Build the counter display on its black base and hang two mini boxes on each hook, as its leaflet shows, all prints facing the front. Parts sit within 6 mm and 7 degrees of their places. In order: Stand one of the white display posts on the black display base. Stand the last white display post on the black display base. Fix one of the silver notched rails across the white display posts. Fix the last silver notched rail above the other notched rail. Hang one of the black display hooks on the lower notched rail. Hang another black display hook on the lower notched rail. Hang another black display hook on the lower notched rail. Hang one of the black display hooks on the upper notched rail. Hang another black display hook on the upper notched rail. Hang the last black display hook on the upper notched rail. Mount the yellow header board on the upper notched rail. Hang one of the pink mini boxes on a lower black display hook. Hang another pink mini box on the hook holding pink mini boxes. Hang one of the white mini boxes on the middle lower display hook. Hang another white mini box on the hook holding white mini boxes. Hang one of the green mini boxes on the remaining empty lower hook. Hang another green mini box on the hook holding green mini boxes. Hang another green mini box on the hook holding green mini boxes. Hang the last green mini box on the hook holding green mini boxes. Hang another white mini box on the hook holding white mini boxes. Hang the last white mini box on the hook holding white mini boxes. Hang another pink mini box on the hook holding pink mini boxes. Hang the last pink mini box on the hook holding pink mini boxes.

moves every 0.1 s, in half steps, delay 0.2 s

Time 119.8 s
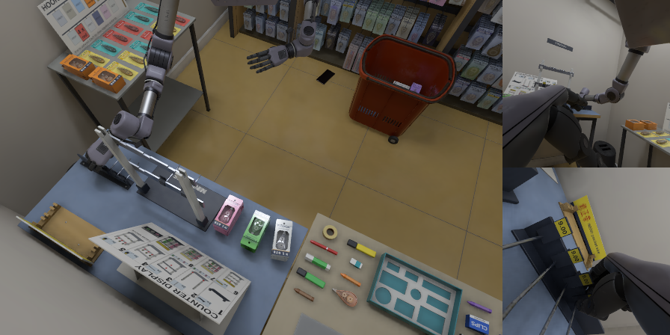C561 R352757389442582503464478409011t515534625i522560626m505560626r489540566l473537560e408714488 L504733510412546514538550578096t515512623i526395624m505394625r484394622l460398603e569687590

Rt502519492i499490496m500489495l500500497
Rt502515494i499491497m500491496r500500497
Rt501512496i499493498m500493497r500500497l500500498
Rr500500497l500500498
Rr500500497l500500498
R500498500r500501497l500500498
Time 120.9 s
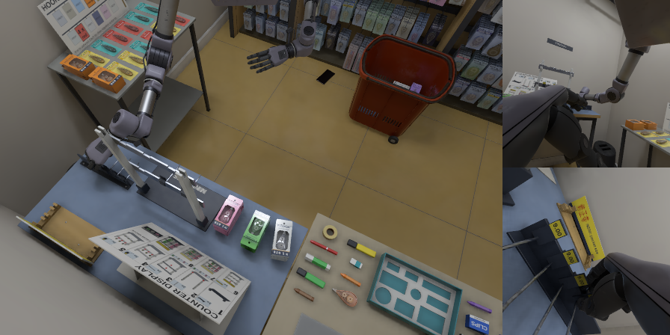C561 R352754389442582503464478409009t515535624i521559626m505559625r488541558l473538554e408714488 L504733510412546514538550578096t515512623i526395624m505394625r484394622l460398603e569687590

R514454506502504504500
R530450505502506504500
R550448507502506504500t501513495i499493497r500501499l500501499
R570446505502506504500t501515495i499492497m500493497
R584448504502506504500t501518494i499491497m500492497l500501499
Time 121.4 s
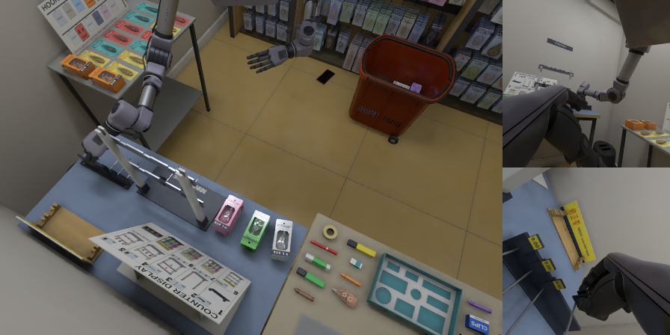C561 R355741390440580505463478410009t515535624i521559626m505558625r488542557l473539552e408714489 L504733510412546514538550578096t515512623i526395624m505394625r484394622l460398603e569687590

R592450502t502519493m500492496
R594456498502502500500i499491496
R596460494502502498500t502518493m500491496
R598460490
R598462484500500496500
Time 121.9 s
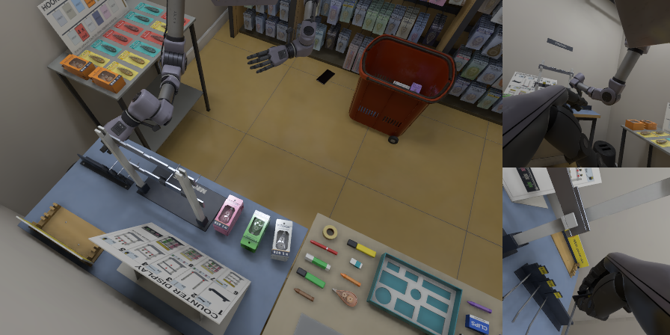C561 R377728391439579508460478411008t514536624i521558625m505558625r488543556l472540551e424718486 L504733510412546514539550578096t515512623i526395624m505394625r484394622l460398603e569687590

R596466478500498496500
R589468468500498496500
R585472460500496496500t502515495i499493498m500493497
R571476455500496496500t501512496i500494498m500495498
R553482453500496496500
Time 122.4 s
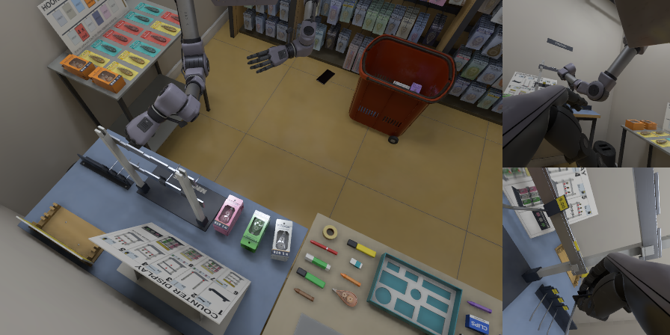C561 R403718386441580508460479411008t514536624i521558625m505558625r488543556l472540551e447715478 L504733510412546514539550578096t515512623i526395624m505394625r484394622l460398603e569687590

R529488453500496496500t501513496i499493498m500494498
R509494456t501512496
R491500456
R481504458i500494498
R479504464t502514495m500494497
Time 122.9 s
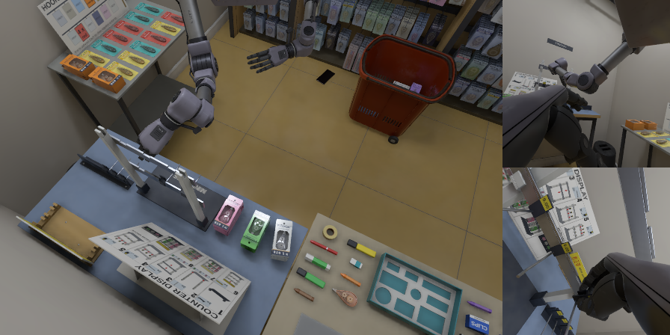C561 R416713374443582506462480410009t514535624i521558625m505558625r488543556l472540551e455707468 L504733510412546514538550578096t515512623i526395624m505394625r484394622l460398603e569687590

R483502472500498500500t502516494i499492497m500493496
R490502482t501514495i500493497m500494497
R496502490t501512496i500494498m500495498
R498500496
Rt501513496
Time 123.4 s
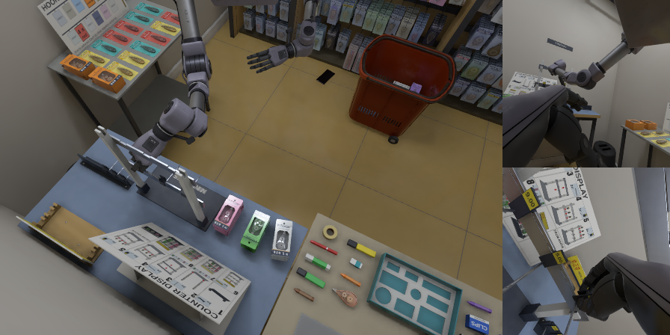C561 R411714365443582506463481409008t515535624i521558625m505558625r488543556l472540551e450703461 L504733510412546514538550578096t515512623i526395624m505394625r484394622l460398603e569687590

hold
hold
R500500500
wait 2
R500502500500502500500
R500506498500506500500
R500508498500506502500
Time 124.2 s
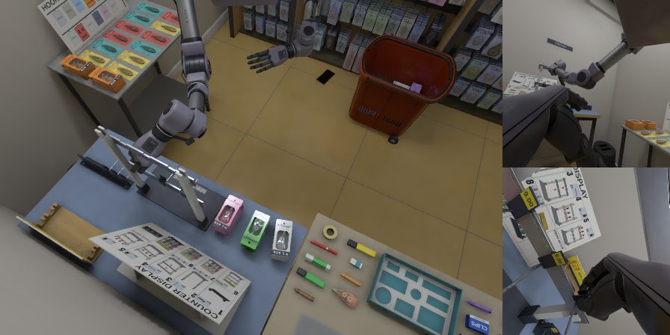C561 R411714365443582506463481409009t514535624i521559625m505559625r488543556l472540551e450703461 L504733510412546514538550578096t515512623i526395624m505394625r484394622l460398603e569687590

R500510496502504502500
R500510496
R498510498
R498512500
R500514500
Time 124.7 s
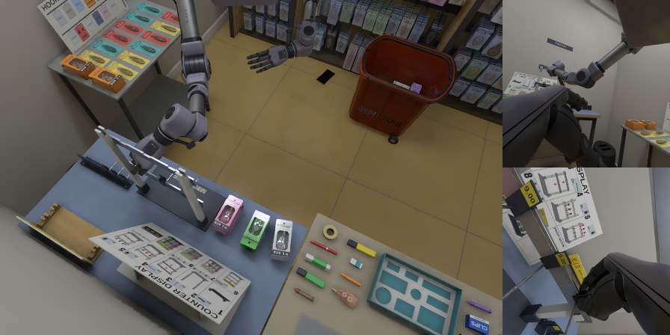C561 R411717364443582509459481411009t514535624i521559625m505559625r488543556l472540551e450701459 L504733510412546514538550578096t515512623i526395624m505394625r484394622l460398603e569687590

R500512500
R500510500
R500512500
R500512498
R500510498
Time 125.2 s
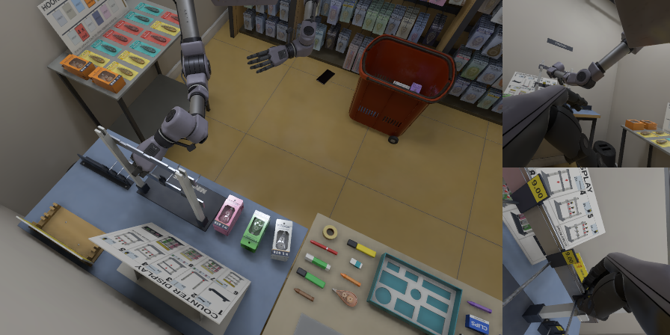C561 R411720364443582509459481411009t514535624i521559625m505559625r488543556l472540551e450702460 L504733510412546514538550578096t515512623i526395624m505394625r484394622l460398603e569687590

hold
hold
Rt502511496m500495498
Rt501505498i500497499m500498499
Rt500499500i500501500m500501500
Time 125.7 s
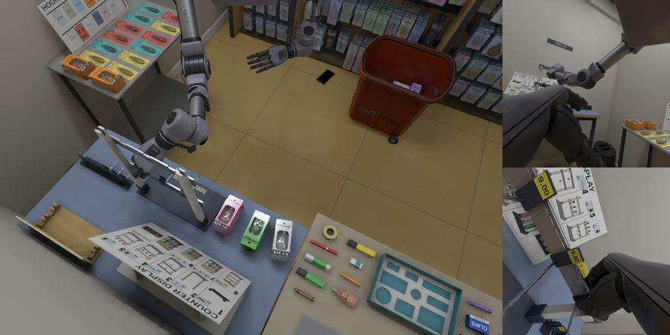C561 R411721364443581509459481411009t514535624i521558625m505559625r488543556l472540551e450702460 L504733510412546514538550578096t515512623i526395624m505394625r484394622l460398603e569687590

hold
Ri500501500m500501500
Rt500499500i500501500m500501500
Rt500498500i500502500m500502500
Rt500495500i500505500m500505500r500499502l500499501
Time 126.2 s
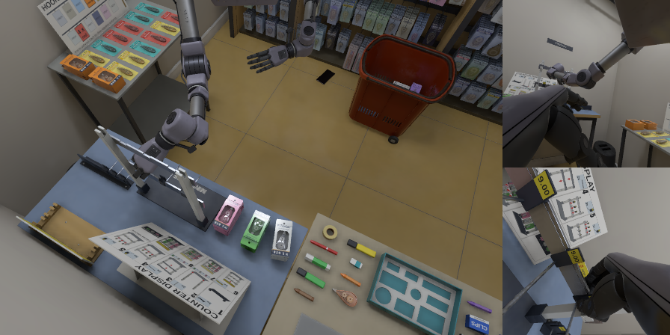C561 R411722364443582509459481411012t514533624i522560625m505560625r488543556l472540551e450702460 L504733510412546514538550578096t515512623i526395624m505394625r484394622l460398603e569687590

Rt501495500r500499505l500499504
Rt501497500r500497506l501498505
Rr500498506l501498506
R502486504496500502500r500499505l500499504
R504470508492500504500l500500503
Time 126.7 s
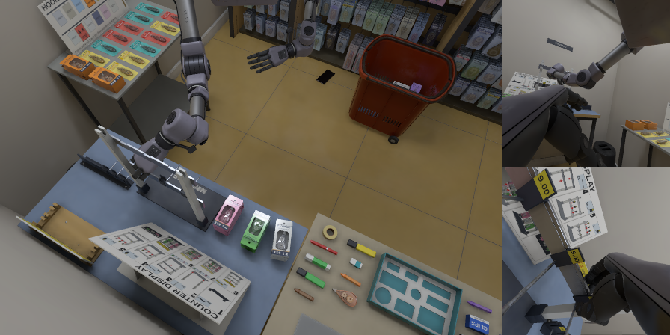C561 R411722364443582509459481411022t514528624i522565625m505565625r489540561l473538555e450702460 L504733510412546514538550578096t515512623i526395624m505394625r484394622l460398603e569687590

R506466512490500504500r500500502
R506470512490500506500l500500501
R508474516492500506500r500500501
R512476522492500504500
R517484530
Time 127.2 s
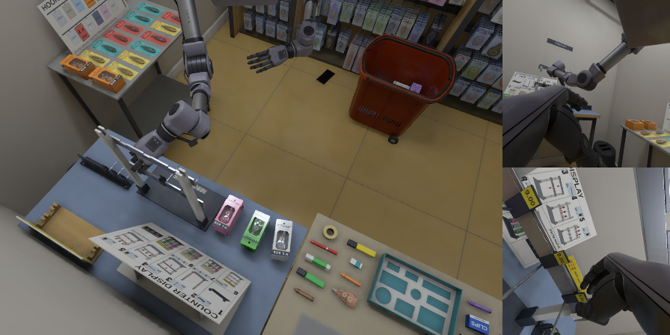C561 R412714366439580502461473412022t515528624i522565625m505565625r489540566l473538559e452704463 L504733510412546514539550578096t515512623i526395624m505394625r484394622l460398603e569687590

R519494538498502502500
R513500542500502500500
R501504544502504500500
R481508544504506498500
R461514549504506498500
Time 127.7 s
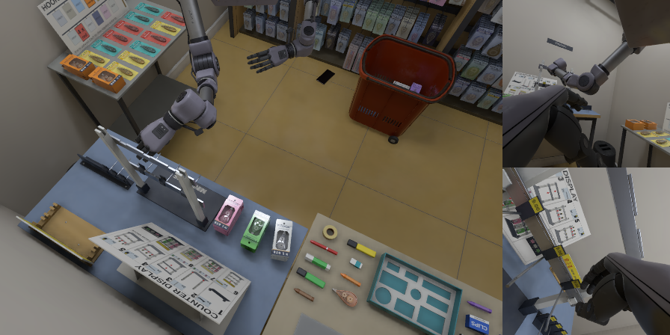C561 R416711375439579500460469414022t515528624i522565625m505565625r489540566l473538559e456709470 L505733510412546514539550578096t515512623i526395624m505394625r484394622l460398603e569687590

R437522549504506498500
R419528546504506500500
R407532534506504500500
R402536518506502498500
R404544502506502498500
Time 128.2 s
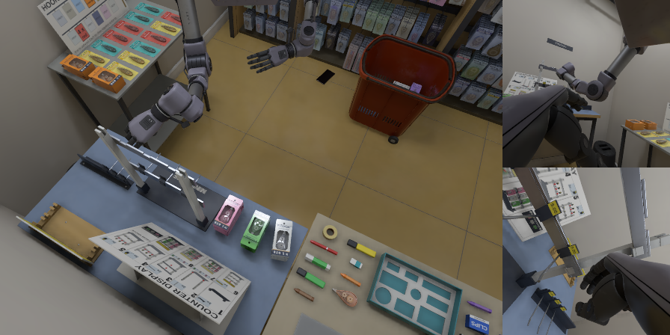C561 R400717388440580506455473415022t515528624i522565625m505565625r489540566l473538559e448716479 L505733510412546514539550578096t515512623i526395624m505394625r484394622l460398603e569687590

R406550492506500498500
R412554486508498496500
R412560482508496494500
R422562479506496492500
R434562481506496492500
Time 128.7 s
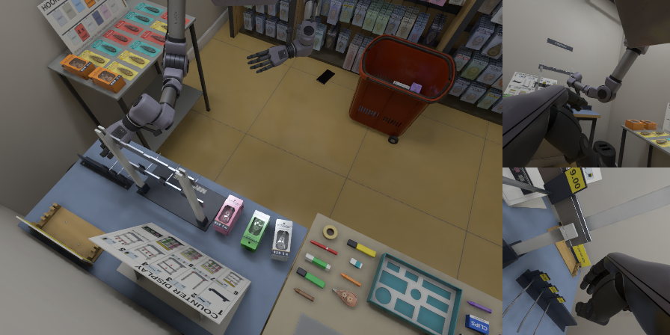C561 R374731388442581512455481413022t515528624i522565625m505565625r489540566l473538559e425716481 L504733510412546514538550578096t515512623i526395624m505394625r484394622l460398603e569687590

R454554485506496492500
R476538490504496494500
R492522494502496496500
R496514498
hold
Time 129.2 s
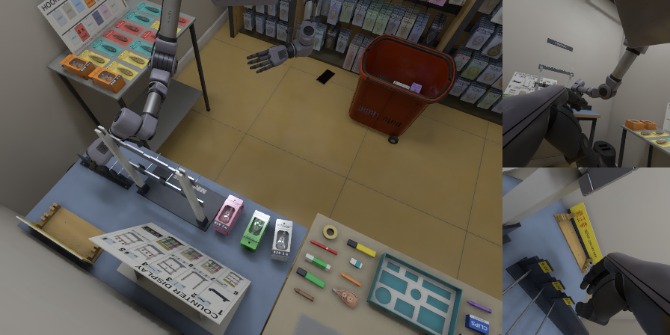C561 R361744384447584515456489411022t515528624i522565625m505565625r489540566l473538559e415711477 L504733510412546514538550578096t515512623i526395624m505394625r484394622l460398603e569687590

R500502500
hold
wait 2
R498514500502500498500
R498530500
R498540500502500498500
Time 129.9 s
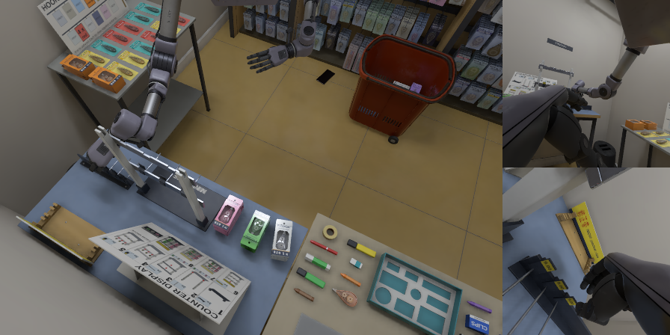C561 R361746384448584515457489410022t515528624i522565625m505565625r489540566l473538559e415711477 L504733510412546514538550578096t515512623i526395624m505394625r484394622l460398603e569687590

R500544500
R500538500
R502530500
R502516500
hold
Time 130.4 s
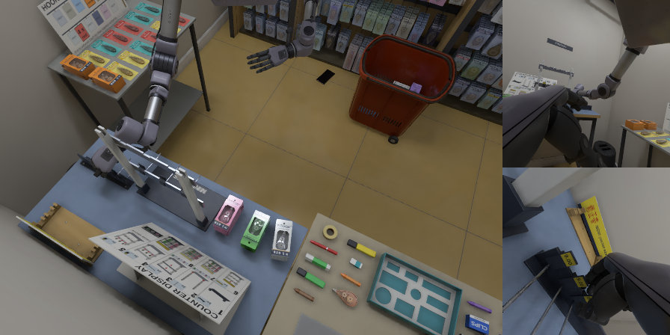C561 R361756384449584516457491410022t515528624i522565625m505565625r489540566l473538559e416711476 L504733510412546514538550578096t515512623i526395624m505394625r484394622l460398603e569687590

Rt501501500
Rt501503500i500497500m500496500
Rt501504500i500496500m500495500
Rt501504500i500496500m500495500
Rt500504500i500496500m500495500
Rt500504500i500496500m500495500
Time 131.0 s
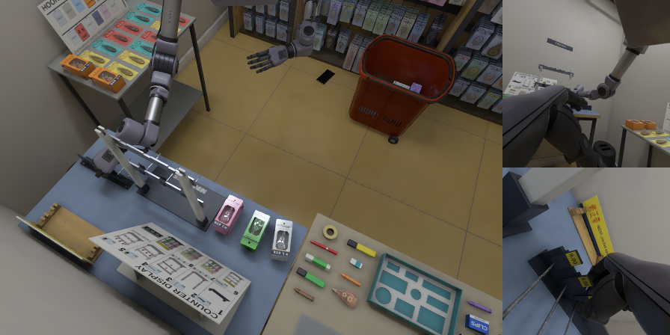C561 R361757384449584516457491410018t515530624i522563625m505562625r489540566l473538559e416711476 L504733510412546514538550578096t515512623i526395624m505394625r484394622l460398603e569687590

Rt500504500i500495500m500500499
R500502502t500504500i500499500m500501499
Rt501506498i500497499m500495498r500500499
Rt502512496i499493497m500490497r500500497l500500498
Rt502518493i499489496m500487495
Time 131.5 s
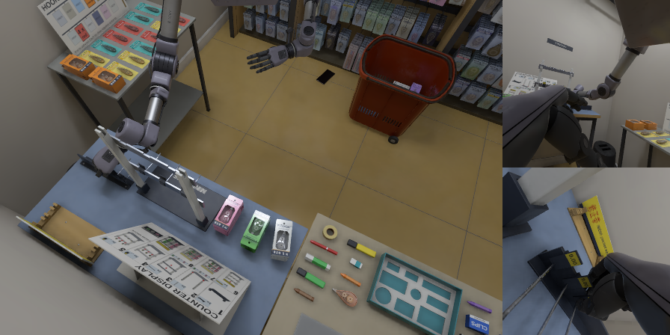C561 R361757384449584516457491410011t514534624i522559626m505560625r489540566l473538559e416711476 L504733510412546514538550578096t515512623i526395624m505394625r484394622l460398603e569687590

Rr500500497l500500497
Rr500500497
Ri499490496l500500498
Rr500500497l500500498
hold
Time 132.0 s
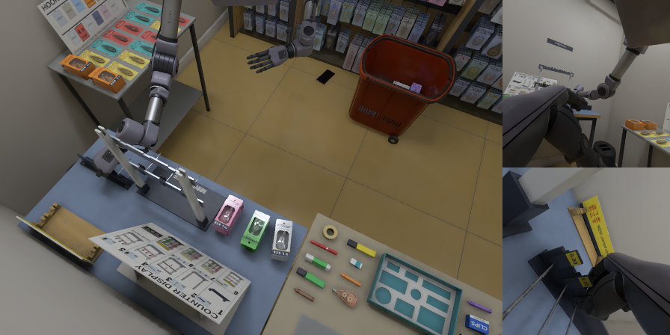C561 R361758384449584516457491410008t514536624i521558625m505558625r489540562l473538556e416711476 L504733510412546514538550578096t515512623i526395624m505394625r484394622l460398603e569687590

R500492502r500501497l500501498
R500478502
R500466500r500501498l500501498
R502456500
R504448504500502502500
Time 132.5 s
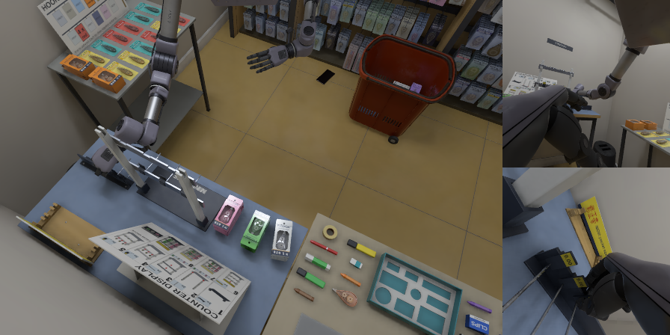C561 R361754384449584516457491410008t514536624i521558625m505558625r488541558l473539553e416711476 L504733510412546514538550578096t515512623i526395624m505394625r484394622l460398603e569687590

R510446508502504504500t503518493r500501499l500501499
R524440510502504504500
R542428513502506504500
R558422517502508504500
R566420519502506502500
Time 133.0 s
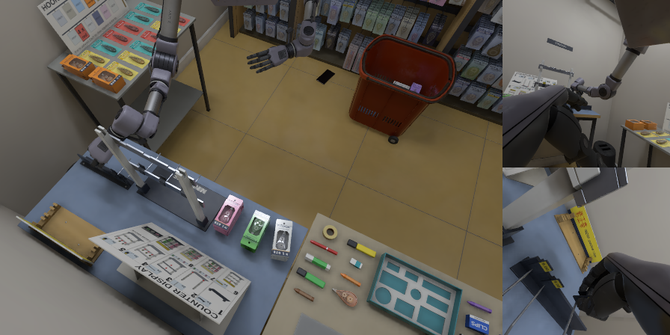C561 R364739386447583518455490411008t515535624i521558625m505557625r488542556l472540551e416712477 L504733510412546514539550578096t515512623i526395624m505394625r484394622l460398603e569687590

R570422519502504502500
R572424519502504502500
R574426517502504500500
R574424511502504498500
R574422505
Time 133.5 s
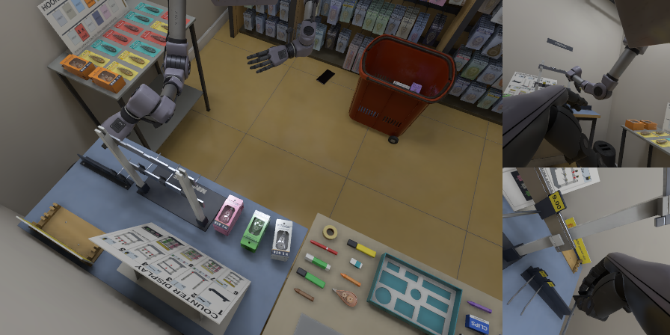C561 R383718391446582520451490413008t515535624i521558625m505557625r488542556l472540551e427713476 L504733510412546514539550578096t515512623i526395624m505394625r484394622l460398603e569687590

R574422499
R574420493500500498500
R568418483
R563416471500498498500t501518493m500491496r500501500
R559418459500496496500
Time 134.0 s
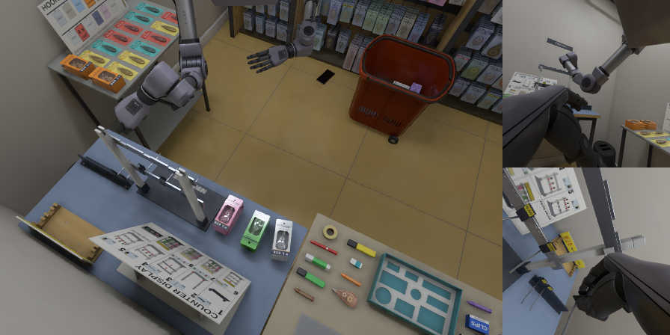C561 R403697392448583521450490414008t515535624i521558625m505557625r488542556l472540551e446708466 L504733510412546514538550578096t515512623i526395624m505394625r484394622l460398603e569687590

R549426453500496496500
R535436449498496498500
R521448448498496498500
R505468448500496498500
R491486452
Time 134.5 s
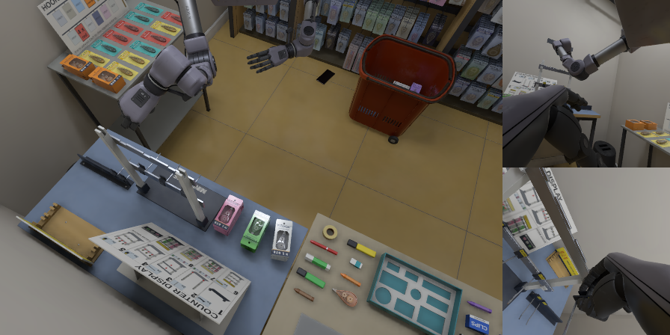C561 R416677379449584519453491412008t515535624i521558625m505557625r488543556l472540551e457692452 L504733510412546514538550578096t515512623i526395624m505394625r484394622l460398603e569687590

R481498456
R479504460498498500500
R481504466
R486502476
R492500486
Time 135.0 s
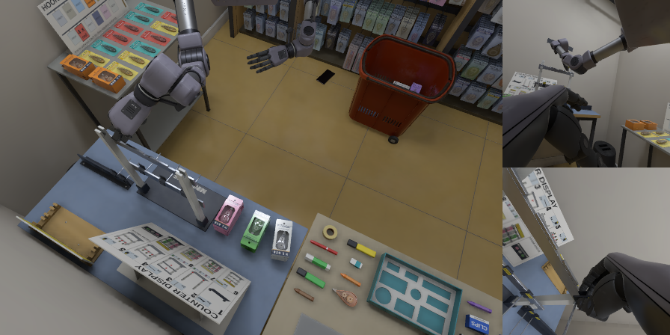C561 R413674367449584518454491412008t515535624i521558625m505557625r488543556l472540551e452682445 L504733510412546514538550578096t515512623i526395624m505394625r484394622l460398603e569687590

R496502494
hold
hold
hold
hold
hold
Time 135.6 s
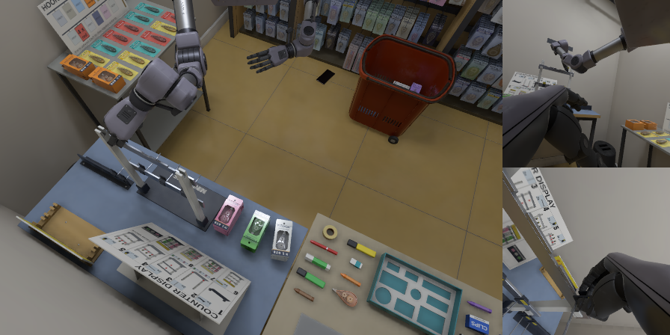C561 R411675364449584517454491411008t515535624i521558625m505557625r488543556l472540551e450680443 L504733510412546514538550578096t515512623i526395624m505394625r484394622l460398603e569687590

R500502498500498502500
R500504496502496504500
R500508496
R498510496502498502500
R498510496
R498510498
R500510500
